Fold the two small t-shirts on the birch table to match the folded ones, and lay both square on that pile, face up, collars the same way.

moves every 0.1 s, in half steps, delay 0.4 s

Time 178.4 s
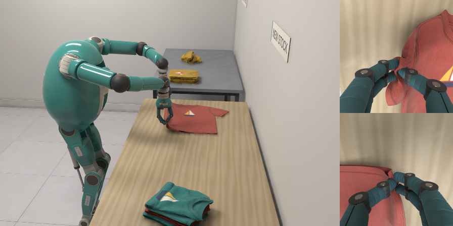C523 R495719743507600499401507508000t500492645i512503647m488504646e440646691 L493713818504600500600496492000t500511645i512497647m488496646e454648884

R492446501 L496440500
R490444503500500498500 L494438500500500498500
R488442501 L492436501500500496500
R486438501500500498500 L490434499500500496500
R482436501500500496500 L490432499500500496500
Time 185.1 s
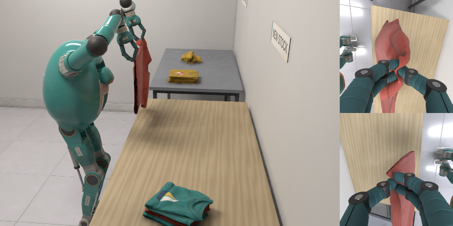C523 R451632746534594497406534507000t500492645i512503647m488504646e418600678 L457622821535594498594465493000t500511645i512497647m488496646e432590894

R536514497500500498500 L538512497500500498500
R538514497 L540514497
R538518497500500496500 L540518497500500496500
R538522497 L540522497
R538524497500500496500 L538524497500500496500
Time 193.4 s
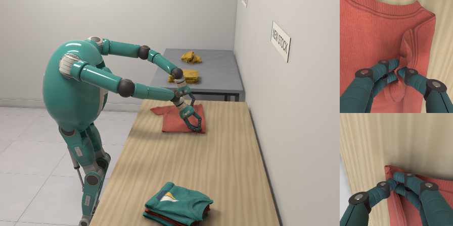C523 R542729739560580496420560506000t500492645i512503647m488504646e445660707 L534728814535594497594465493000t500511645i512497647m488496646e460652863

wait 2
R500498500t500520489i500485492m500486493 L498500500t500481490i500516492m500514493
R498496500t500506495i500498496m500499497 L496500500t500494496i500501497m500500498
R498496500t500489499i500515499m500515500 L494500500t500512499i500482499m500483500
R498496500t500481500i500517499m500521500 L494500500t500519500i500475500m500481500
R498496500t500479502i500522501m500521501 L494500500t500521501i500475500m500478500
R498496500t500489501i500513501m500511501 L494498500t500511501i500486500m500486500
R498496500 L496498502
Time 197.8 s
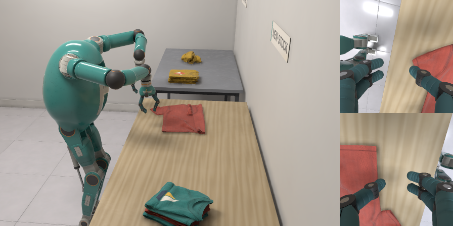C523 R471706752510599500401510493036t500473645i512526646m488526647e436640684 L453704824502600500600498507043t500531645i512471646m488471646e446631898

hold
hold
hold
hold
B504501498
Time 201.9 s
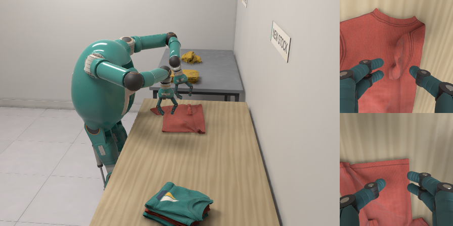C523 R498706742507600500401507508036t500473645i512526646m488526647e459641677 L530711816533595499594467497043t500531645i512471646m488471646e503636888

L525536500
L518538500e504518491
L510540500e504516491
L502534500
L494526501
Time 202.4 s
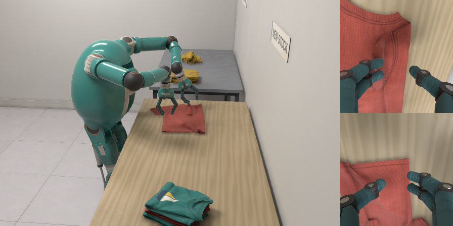C523 R498706742507600499401507508036t500473645i512526646m488526647e458641677 L539718816545590500590455499043t500531645i512471646m488471646e504641887

L488514501
L485506499
L484500500
L482500500
L480500501
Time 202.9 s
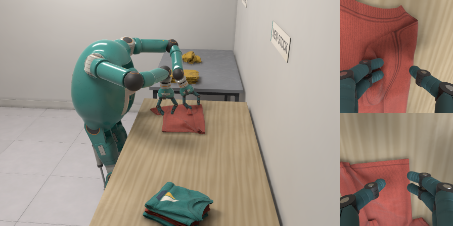C523 R498706742507600499401507508036t500473645i512526646m488526647e459641677 L541727816545589500589455499043t500531645i512471646m488471646e505646885

L477500499
L475498500
L475500500
L475500500
L477500499
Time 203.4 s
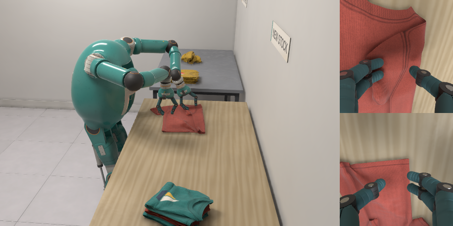C523 R498706742507600500401507508036t500473645i512526646m488526647e459641677 L536728816545589500589455499043t500531645i512471646m488471646e504647886

L477500499
L480500501
L482500500
L486500501e501496498
L492500500
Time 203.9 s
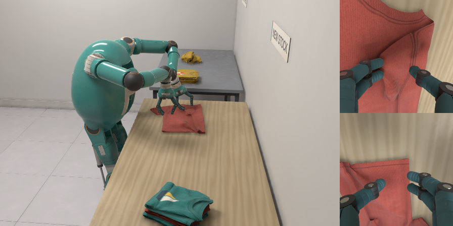C523 R498706742507600500401507508036t500473645i512526646m488526647e459641677 L529728816545589500589455499043t500531645i512471646m488471646e504648886

hold
hold
hold
R500504500 L496496499500500502500t500498500i500501500m500501500
R500508500 L489490498499500506500t500495499i500503500m500503500
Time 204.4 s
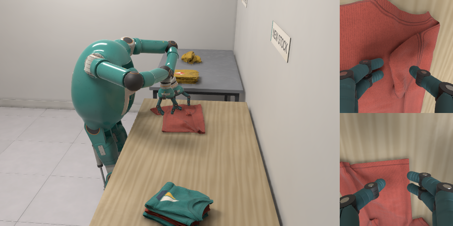C523 R498706742507600500401507508036t500473645i512526646m488526647e459641677 L525728816545589500589455499043t500531645i512471646m488471646e504648886

R498510500500498500500 L484484500500500508500t500498500i500501500m500501500
R499510502 L482482500500500510500t500495499i500504500m500503500
R499514502500498500500 L477482499499500513500t500502501i500500501m500500501
R500516500 L475484500499500515500
R500518500500498500500 L469490501501500514500i500498500
R499518502 L465494500501500514500t500501500
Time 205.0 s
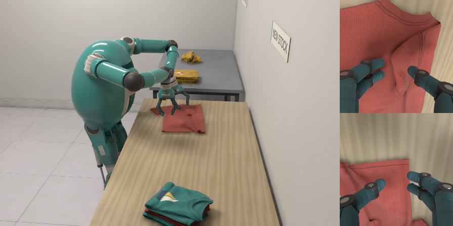C523 R498708742507600500401507507036t500473645i512526646m488526647e459642677 L522725816541591500591459499038t500527645i512472646m488472646e504646887

R499520502500498500500 L459498502500498516500
R499520502500498500500 L455500503500498516500
R498520500500498500500 L450502504500500516500e499496502
R498520500500496500500 L448502505500500516500e499494502
R499520502 L448500504500500516500
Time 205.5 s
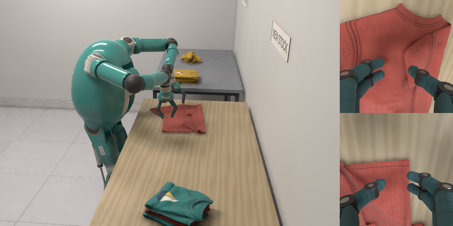C523 R498712742507600500400507506036t500473645i512526646m488526647e459644677 L515722816530595500595470499040t500529646i512472647m488472647e503644888

R499522502500498500500 L448502504500500516500
R499520502500498500500 L450504504500500516500
R498518500500498500500 L453504501499500515500
R500518500500498500500 L457504500500500510500
R500516500500498500500 L461506501500500508500
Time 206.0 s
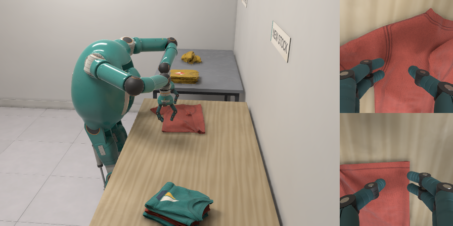C523 R498717743507600500400507503036t500473645i512526646m488526647e459647678 L501722817515599500599485500040t500529646i512472646m488472647e503643888

R500514502 L465510500499500506500
R499512502500498500500 L469512499499500504500
R498510500 L475510500501500504500
R500508500 L482508500501500504500
R500506500 L490504500
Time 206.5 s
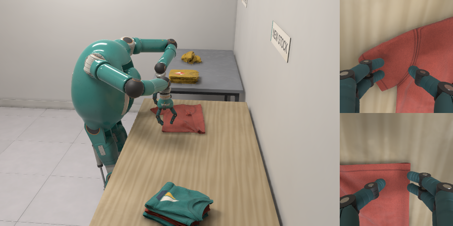C523 R498723743507600500400507501036t500473645i512526646m488526647e459651679 L488724817503600500600497500040t500529646i512472646m488472647e503647889

L496502499
hold
L500500500
hold
R498506500 L500506500
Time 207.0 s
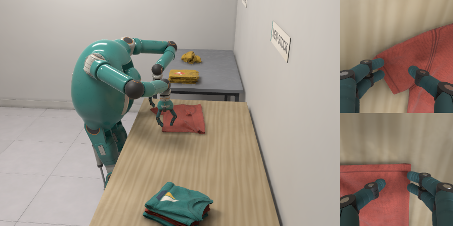C523 R497725743507600500400507501036t500473645i512526646m488526647e459652679 L482726817500600500600500500040t500529646i512472646m488472647e503649888

R496512501 L498512500e501502498
R494518499 L498518500
R494520499 L498520500
R494518501 L496520501
R494514501 L498516500
R496508501
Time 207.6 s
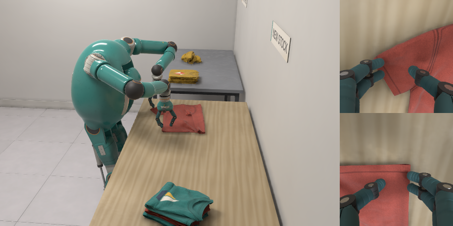C523 R497727743507600500400507501036t500473645i512526646m488526647e459653679 L482728817500600500600500500040t500529646i512472646m488472647e503650887

L500502500
hold
hold
R500502500 L500502500
R500504500 L500504500
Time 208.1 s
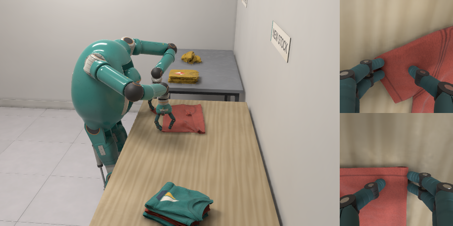C523 R495731743507600500400507501036t500473645i512526646m488526647e458655679 L482732817500600500600500500040t500529646i512472646m488472647e503653887

R500506500 L500504500
R502506500 L500504500
R502506500 L500506500
R500506500 L500506500
R500508500 L500506500
Lm500499500
hold
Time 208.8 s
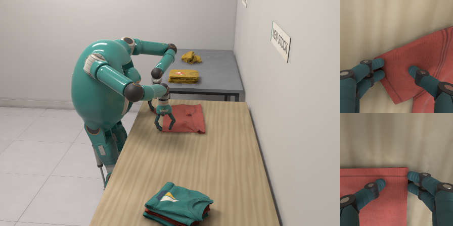C523 R496732743507600500400507501036t500473645i512526646m488526647e458656679 L482732817500600500600500500040t500529646i512472646m488472647e502653887

hold
R502506500500500498500i500500501 L500504500500500500500
hold
Li500500501
Lm500498501
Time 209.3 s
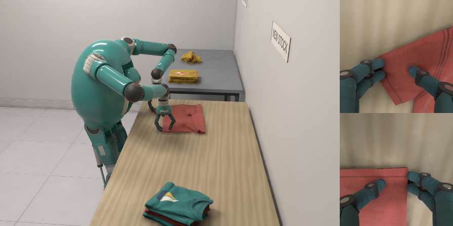C523 R496732743506600500400506501035t500473645i512525646m488525646e458656679 L481733817500600500600500500039t500529646i512472646m488473646e502654887

hold
R500506500t500505500i500495500m500496500 Lt500495500i500505500m500504501
R500504500
R502504500t500505500m500496500 L502504500t500495500i500505500m500505500
Rt500505500i500496500m500496500 Lt500495500i500505500m500505500
Rt500505500i500496500m500496500 Lt500495500i500505500m500505500
Rt500505500i500496500m500496500 Lt500495500i500505500m500505500
R501506498t500505500i500496500m500496500 Lt500494500i500505500m500505500
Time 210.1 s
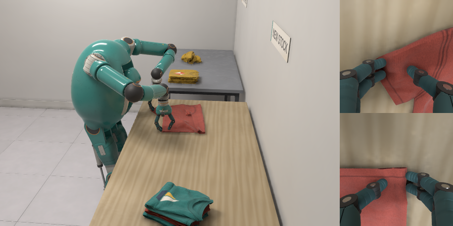C523 R495732744507600500400507500028t500477645i512522646m488523646e458656679 L481733817500600500600500499032t500525646i512476647m488475647e502654887

Rt500505500i500496500m500496500 Lt500494500i500505500m500505500
Rt500505500i500496501 Lt500494500i500505500m500505500
Rt500505500i500496501m500496501 Lt500494500i500505500m500505500
Rt500505500i500496501m500496501 Lt500494499i500505500m500505500
Rt500505500i500495500m500496500 Lt500494499i500505500m500505500
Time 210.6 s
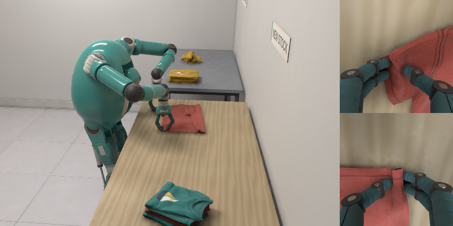C523 R496732744507600500400507500016t500484646i512517646m488518646e458656679 L482733817500600500600500500019t500519646i512483647m488482646e502654887

Rt500505500i500494500m500495500 Lt500494500i500505500m500504500
Rt500506500i500494500m500495500 Lt500495500i500505500m500504500
Rt500506500i500495500m500495500 L500506500t500495500i500505500m500504500
Rt500501500i500494500m500494500 Lt500494500i500506500m500504500
Rt500500499i500493499m500494499 Lt500499499m500505500
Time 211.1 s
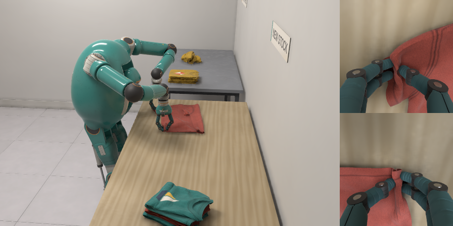C523 R496732744507600500400507500004t500491646i512512647m488513647e458656679 L481733817500600500600500500005t500511646i512490647m488488646e502654887

Ri500493499m500493499 L499506502i500507499m500505500
R498506499i500492499m500493499 L500504502i500502499m500506500
Rm500493499 Lt500498499i500500499m500506499
Rt500506498i500495498m500496498 L502506501t500498499m500506499
R502506500t500516493i500489494m500489494 Lt500491496i500508497m500506497
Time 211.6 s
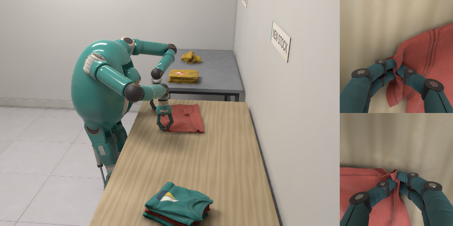C523 R496732744508600500400508500000t500491646i512507648m488507647e458656679 L481733817500600500600500500000t500510646i512494647m488493647e502654887

Rt500523488i500483491m500483491 Lt500483492i500515494m500512494
Rt500525486i500481490m500481490 L502504501t500477488i500519491m500517491
hold
R498506499 L500504500t500478488
L500506500
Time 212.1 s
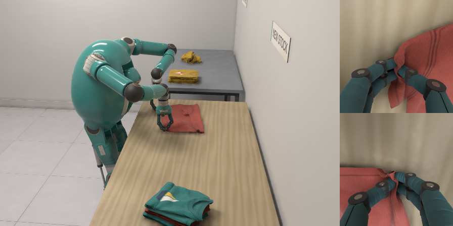C523 R496732744508600500400508500000t500491646i512504647m488505647e458656679 L481733817500600500600500499000t500510646i512495647m488496647e502654887

hold
R498508499
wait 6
R498506499 L500504500
hold
hold
hold
hold
R500504498499500504500 L500500500500500502500
R500500500 L500494502501500506500
R500496500499500506500 L504486501500500508500
R502490500500500508500 L506480499500500508500
R506486499500500508500 L506476501500500508500
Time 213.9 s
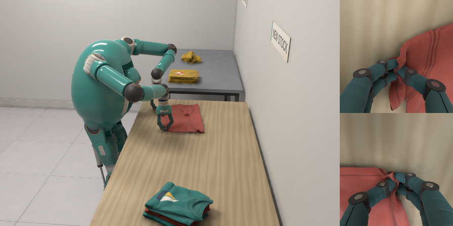C523 R496732743508600500400508500000t500491646i512504647m488505647e458656679 L481733817500600500600500500000t500510645i512496646m488496646e502654887

R508484500500500508500 L508474500498500511500
R510484500500500510500 L515472501499500513500
R513482501500500510500 L521470501499500513500
R516482500498500511500 L525470500499500513500
R519482502499500513500 L532470503501500514500
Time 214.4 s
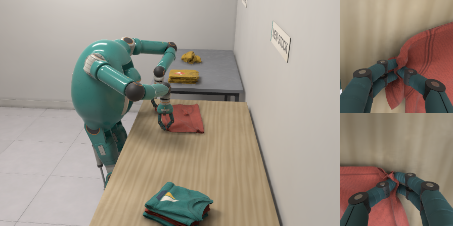C523 R496730743502600499400502500000t500491646i512504647m488505647e460655680 L483729817494600500600506499000t500509645i512496646m488496646e502650888

R523482501499500513500 L538472503502500516500
R527482502499500513500 L542472502500500516500
R531486501499500515500 L548476501498500517500
R533488502499500515500 L552480502500500516500
R533492502499500515500 L552486502500500516500
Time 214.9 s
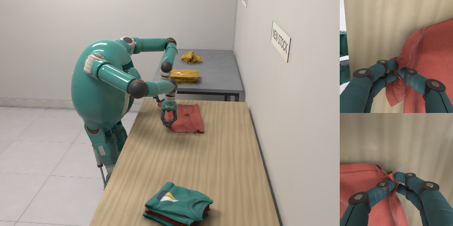C523 R501725744491600499400491500000t500491646i512504647m488505647e464652685 L489719818481598500598519499000t500509645i512496646m488496646e502642891

R533494502499500513500 L554492501500500516500
R535498500499500513500 L554498503498500517500
R533504500499500513500 L552502502498500517500
R531508501499500513500 L548510503500500516500
R529510501499500513500 L544516502500500516500
